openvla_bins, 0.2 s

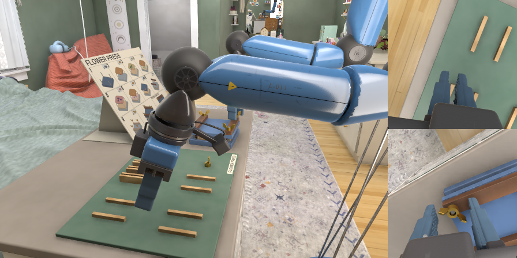R 139 -51 933, 3 93 36, -53 32 -79, 46. L -81 118 478, -33 88 36, 5 -36 93, 11. Base. Camera 362, -2 -93 -36

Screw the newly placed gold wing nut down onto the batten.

128 128 128 128 128 128 29 128 128 128 128 128 128 31 128 128 128
